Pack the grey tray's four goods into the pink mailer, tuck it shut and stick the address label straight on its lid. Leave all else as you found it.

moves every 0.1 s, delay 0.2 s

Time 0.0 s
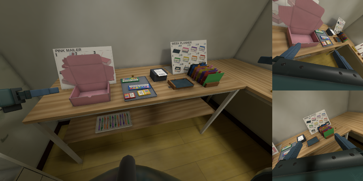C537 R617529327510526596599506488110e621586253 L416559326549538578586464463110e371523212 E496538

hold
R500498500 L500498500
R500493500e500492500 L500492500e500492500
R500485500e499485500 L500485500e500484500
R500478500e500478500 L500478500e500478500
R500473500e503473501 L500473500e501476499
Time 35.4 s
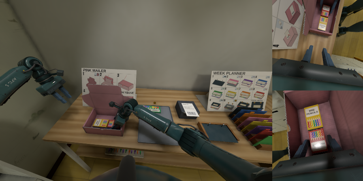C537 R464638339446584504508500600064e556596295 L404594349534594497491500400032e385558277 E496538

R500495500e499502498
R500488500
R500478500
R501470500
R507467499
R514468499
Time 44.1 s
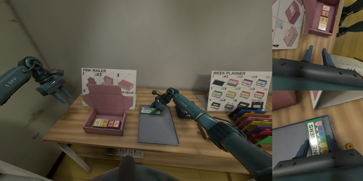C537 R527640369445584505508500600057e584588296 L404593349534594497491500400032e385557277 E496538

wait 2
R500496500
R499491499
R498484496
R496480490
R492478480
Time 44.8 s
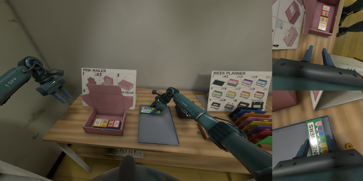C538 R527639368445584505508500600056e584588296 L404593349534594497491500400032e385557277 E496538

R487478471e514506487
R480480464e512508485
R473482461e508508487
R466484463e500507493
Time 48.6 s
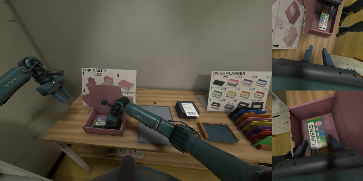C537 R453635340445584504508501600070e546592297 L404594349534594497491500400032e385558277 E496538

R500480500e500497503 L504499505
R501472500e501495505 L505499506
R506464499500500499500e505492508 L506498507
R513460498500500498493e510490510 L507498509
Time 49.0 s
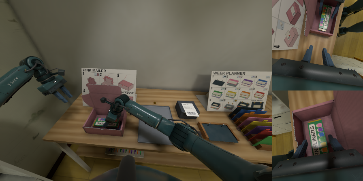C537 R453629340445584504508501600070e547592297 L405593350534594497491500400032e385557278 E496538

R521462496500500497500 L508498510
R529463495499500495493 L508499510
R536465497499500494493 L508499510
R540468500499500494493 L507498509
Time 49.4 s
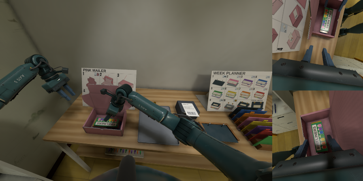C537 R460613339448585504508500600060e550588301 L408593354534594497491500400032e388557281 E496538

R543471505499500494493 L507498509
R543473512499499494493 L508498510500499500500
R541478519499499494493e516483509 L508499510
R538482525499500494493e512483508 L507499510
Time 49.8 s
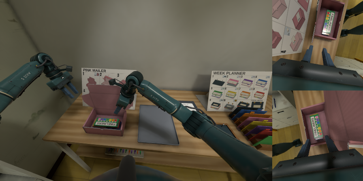C537 R477600340456590504509500600046e560583305 L411592358534594497491500400032e392556285 E496538

R531487528499500494493 L506499508
R526490529499500495493 L506498507
R518494522500500497500 L504499505
R512496515500500498500 L503500504
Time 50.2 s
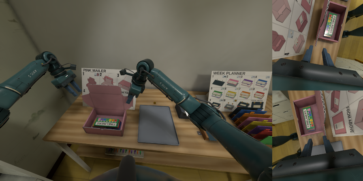C537 R491593350463593503508500600032e566576309 L414591361534594497492500400032e395554289 E496538

R506499507
hold
hold
hold
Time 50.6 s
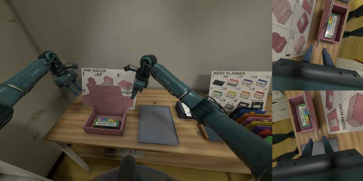C537 R495592356465594502508501600032e567571311 L415591363534594497492500400032e397554290 E496538

hold
R499502501 L501502500
R497506501 L502505500
R495511500500500499500 L503510500
R494515500 L505515499
R493518501 L506519499
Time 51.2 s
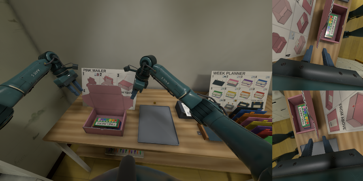C537 R495593356465594502508501600032e567572311 L415592363534594497492500400032e397554290 E496538

R492521501 L507521499
R493520501 L506520500
R494517501501500500500 L506517500
R495512500 L504512500
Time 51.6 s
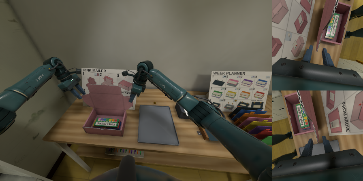C537 R492600356466594502508501600032e565574310 L418599362534594497492500400032e397558289 E496538

R497508500 L503508499
hold
R499501500
hold
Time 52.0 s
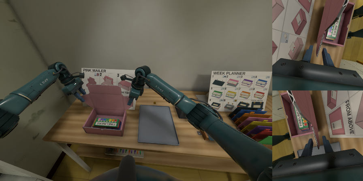C537 R490606356466594503508500600032e564576309 L420605362534594497492500400032e398561289 E496538

R500500500500500500494 L500500501500500500494
hold
R500500500500500500494 L500500500500500501494
R500500500
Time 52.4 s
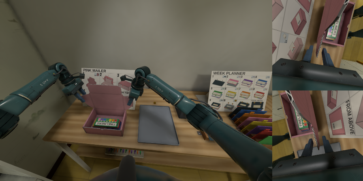C537 R490606356466594503508500600027e564576309 L420605362534594497492500400027e398561289 E496538

R500500500500500500494 L500500500500500500494
L500500500
R500500500500500500495 L500500500500500500495
hold
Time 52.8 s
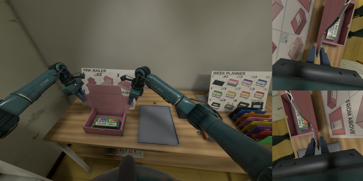C537 R490606356466594503508500600015e564576309 L420605362534594497492500400014e398561289 E496538

R500500500500500500497 L500500500500500500497
hold
R500500500500500500497 L500500500500500500497
hold
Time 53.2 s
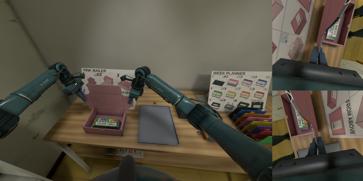C537 R490606356466594503508500600005e564576309 L420605362534594497492500400003e398561289 E496538

hold
L500500500500500500504
R500500500500501500500 L500500500500499500500
R500500499500503500504 L500500499500497500500
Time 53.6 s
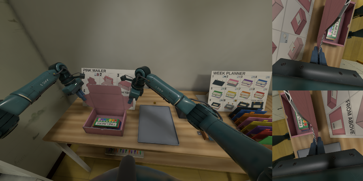C537 R490606356466594503508500600002e564576309 L420605362534594497492500400003e398561289 E496538

R499500498500507500500 L500500498500494500500
R499500497500511500500e500508496 L500500496500490500500
R498500495500514500500 L501500495500486500500
R498500494500516500500 L501500494500483500500
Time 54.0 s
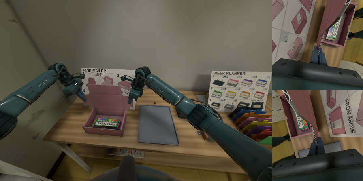C537 R490606356466594504513500599003e564577308 L420605362534594499496500400003e396561288 E496538

R497500494500518500500 L501500494499482500500
R497500494500519500500 L502500494499481500500
R496500494500519500500 L502500494500481500500
R496500494501519500500 L502500493500481500500
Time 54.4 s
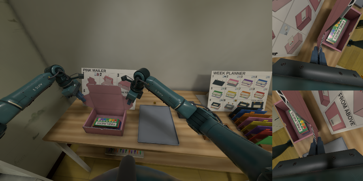C537 R489606354468594512535500594003e564580307 L420605360533594507519500402003e391563282 E496538

R496500494500519500500 L503500493499481500500
R495500494500518500500 L503500494499482500500
R495500494500518500500 L504500495499482500500
R494500495500519500500e495499501 L504500495500481500500
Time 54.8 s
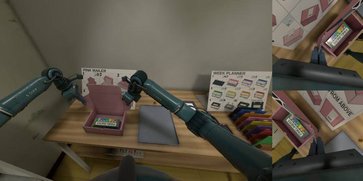C537 R488606352473594520559500581003e563582305 L421605357530594516545501411003e387565276 E496538

R494500496500519500500e496494504 L504500495500481500500
R494500496500518500500e497491505 L504500495499482500500
R494500496500518500500e495490506 L505500495499482500500
R494500496500519500500e494490506 L505500496499481500500
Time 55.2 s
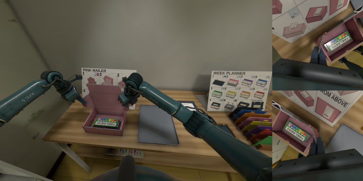C537 R486606350479594527578500562003e561582305 L422605355525594524567501426003e384566272 E496538

R494500497500519500500e493489506 L506500496500481500500
R493500498500518500500e491488506 L506500496500482500500
R493500498500518500500e490488506 L506500497500482500500
R493500498500519500500e489488506 L506500497499481499500
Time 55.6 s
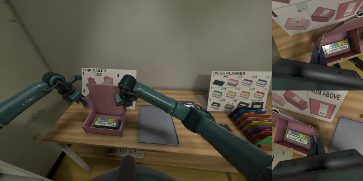C537 R484606348487594531592500539003e559578308 L424605353518594529585501447003e383567270 E496538

R493500499500518500500e488487506 L507500498499482499500
R493500499500518500500e488487505 L506500498500482500500
R494500500500517500500e488486505 L506500498500483500500
R494500500500515500500e489486504 L506500499500485500500
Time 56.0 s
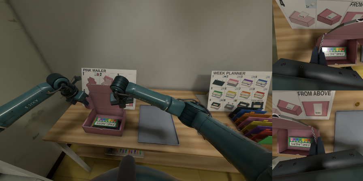C537 R481606347496594534599500513003e554573310 L427605352510594533596500471003e384568270 E496538

R496500500500512500500e491487504 L505500499499488500500
R497500500500509500500e494490503 L503500500499491500500
R498500500501505500530 L502501499500495500530
hold
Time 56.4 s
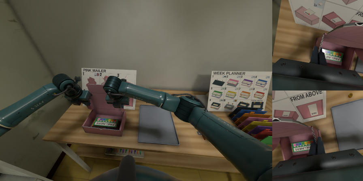C537 R479606347504594534600500491003e550567312 L429605352502594534600501493003e386569272 E496538

hold
L500500500
hold
hold
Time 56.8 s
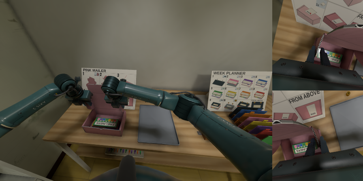C537 R479606347505594534599500486022e549566312 L429605351500594535600501497022e386569273 E496538

R499500500 L501500500
R497500500 L503500500
R494500501 L506500501
R491500502 L509500501
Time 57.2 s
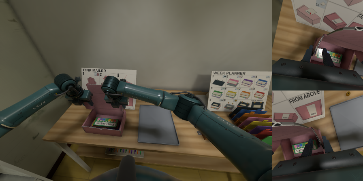C537 R479606347505594534599500487033e549566312 L429605351500594535600501497033e386569273 E496538

R489500503 L512500501
R487500504 L514500501
R488500504500499500500 L512500502
R492501503500498500500 L508501501500502499500
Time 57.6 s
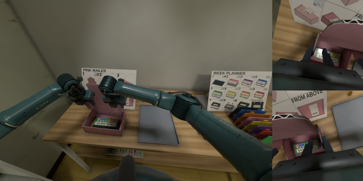C537 R476606348505594534599500487033e545565312 L433605352500594535600501497033e388570275 E496538

R498501501500496501500 L502501501500505499500
R505500500500492501500 L495501501500508499500
R512500499500488500500 L487500502500511500500
R518500498500485500500 L482500502500515500500
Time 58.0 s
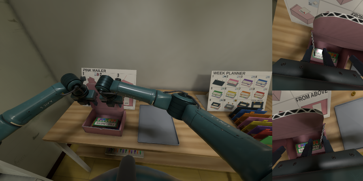C537 R473606349504594534599499489033e542564312 L436605352502594535600500494033e389570276 E496538

R520500497500483500500 L480499501500517500500
R520499496500482500500 L480498500500518500500
R517496494500482500500 L482495497500518500500
R515493491499481500500 L483493493500519500500
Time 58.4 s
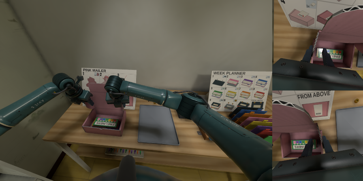C537 R479606348497594535600500509033e553565313 L429605353508594533597500475033e385568272 E496538

R512491488499480499500 L486490490500520500500
R510489486500480499500 L488489488500520500500
R508489487500481500503 L490489489500519500503
R508490491500481501500 L491490492500519499500
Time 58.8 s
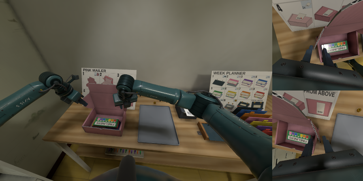C537 R485603345488594532593500536033e565565313 L423602350517594530586500450033e381565267 E496538

R507493496500481501506 L492493497500519499505
R507497502501481501500 L493497503501519498500
R506500506501481502504 L495500507501520497503
R507502509501481503500 L495502510501520497500
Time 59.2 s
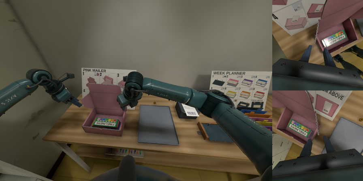C537 R489599341479594528580500560039e573563313 L419598347525594524569500428040e378563265 E496538

R507502511502481503503 L496502512501520497503
R507502511502481503500 L496502512501519498500
R506502511502480502503 L496502511502519498503
R507502511501480502500 L495502511502519497500
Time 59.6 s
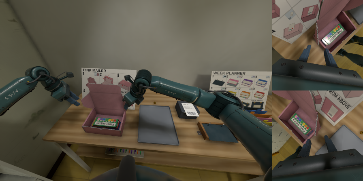C537 R491599344468592523560501580046e580563311 L416599350535592516546498411046e381563269 E496538

R506502510501480503503 L495503511501520497503
R507503510502481503500 L495503512501519497500
R507503509502482503500 L496502511501518497500
R506502508501484502500 L495502509501516498500
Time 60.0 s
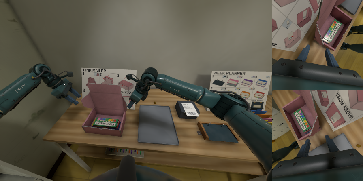C537 R494600348460590514535501594052e583564310 L415600355543590507520499402052e387562277 E496538

R505501507501487502500 L496502507501513499500
R503500505501491501500 L498501505501509499500
R502500502501495500500 L499500503501505500500
hold
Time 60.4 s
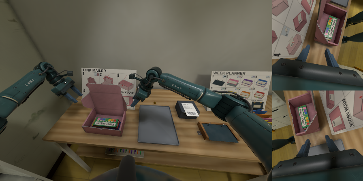C538 R496601352454589505512500599052e584564309 L413600359546589498496499400052e394560286 E496538

L500500500500500500500
L500500500
hold
hold
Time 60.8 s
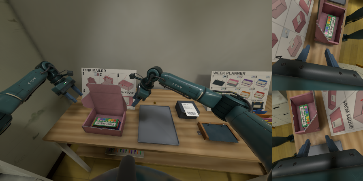C537 R497601352454589504508499600052e584564309 L412600360547588496492500400052e395559287 E496538

R497500500 L503500500
R493500501 L507500500
R487500501500501501500 L513500500500501500500
R482499501 L519500501500502500500
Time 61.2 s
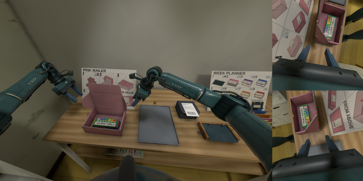C537 R496601353454589504508500600052e584564309 L413600360547588496492500400052e395559287 E496538

R478499501499499500500 L523500500500504500500
R476499502500497500500 L523500500500506500500
R479499502500493500500 L520500500500509500500
R483499502500488500500 L518500500500513500500
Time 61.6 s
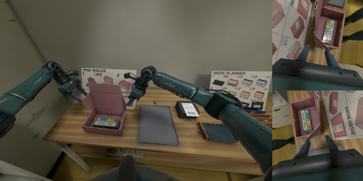C537 R488601353453588503508501600052e578564311 L421600360546588494488500401052e396560288 E496538

R486500502500484500500 L515500499500517500500
R488500501501482500500 L512500498500519500500
R490501498502482500500 L509500496502518499500
R492502494504484500500 L506502493504515499500
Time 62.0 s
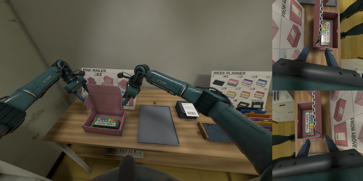C538 R482601354454588495489500599052e569562313 L428600360544589485468500405052e401559292 E496538

R493505488507489499500 L503506487508511500500
R493508483511493498500 L501509482511507500500
R495512479515497498500 L499512478514503499500
R496515477517499498500 L498515477516501497500
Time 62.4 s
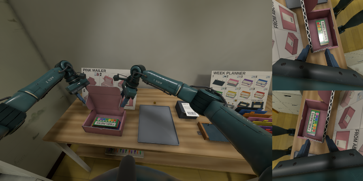C538 R478602350456589492470493595052e565562314 L430602356541590484450507414052e401560292 E496538

R497519478518500498500 L498519477518500497500
R497522479518500498515 L498522479518500497515
R498522482515501498500 L498522482515500498500
R499522483510500499530 L498521484511500499526
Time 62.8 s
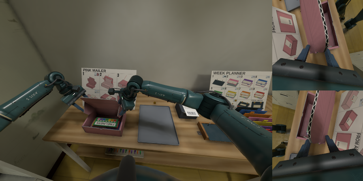C537 R477608341459590514467471590052e571565313 L429608347543590505449529419053e387567275 E496538

R500518485502500500500 L497517486503500500500
R501515485494500500513 L496514486495500500510
R501512486487500501500 L495512487487500501500
R501510487482500501500 L494510487481500502500
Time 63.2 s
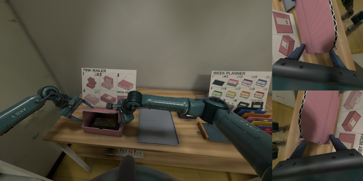C537 R477616335459588524467461586085e574569311 L428616340544588515449539423086e379570261 E496538

R501508489480500502500 L496508488479500503500
R501508490479500502500 L497509489479500503500
R501509492481500502500 L498509492481500503500
R500508494485500502500 L498508494484500502500
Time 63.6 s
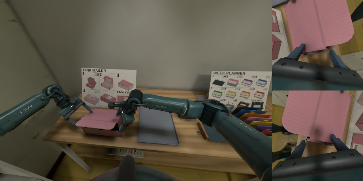C537 R477620329457590502468483593085e574572309 L427619335542590493449518416086e382571265 E496538

R499505497491500501500 L499505497491500502500
R499502499497500500500
R500497502505500499500 L500498502505500500500
R500494504512500499500 L500495504512500499500
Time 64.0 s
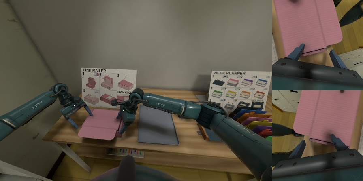C538 R477622327455588485468499595085e572575308 L426622333540589477448501414086e387571272 E496538

R501492507517500498500 L500492506517500498500
R501491508519500498500 L501491508519500498500
R502490509518500498500 L500491510518500498500
R503490510515500498500 L499491510515500498500
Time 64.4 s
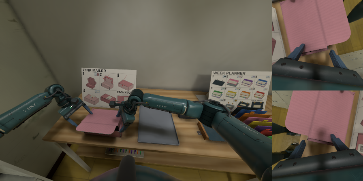C537 R477620329457590502468483593085e574573309 L426620335542591493448517416086e383571268 E496538

R506489510 L496489511
R510488509500500500500 L493487511500500500500
R512487508493500501500 L491486511493500501500
R513488507489500501500 L490488509489500501500
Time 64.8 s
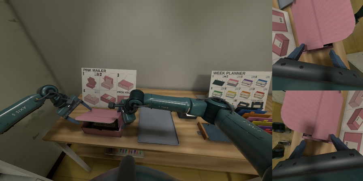C537 R479616333459590517467468589085e576569310 L425616339544590508449532420086e380570262 E496538

R509490504490500501500 L492491506490500501500
R506494502493500501500 L495494504493500501500
R503496501 L498496502
hold
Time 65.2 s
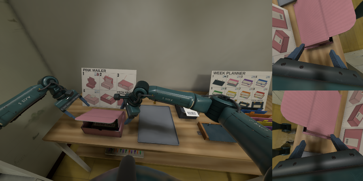C538 R484611335458590505468480592085e579567310 L422611342542590496449521417086e383568270 E496538

hold
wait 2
R500500499498501500495 L500500500500500500494
R501500497496503501500 L501499501499499499500
R503499495492505502500 L502498503
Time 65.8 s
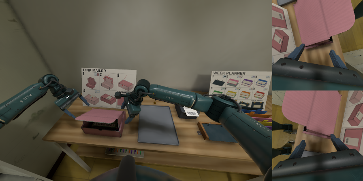C537 R484610335457590504468481593085e579566310 L421610343542591495449519416086e384567272 E496538

R504498494489507503494 L504497505499498499494
R504497492486509504500 L505497505498498499500
R505496490485510504494 L506496506498497498494
R506495490484510504500 L506495507498497498500
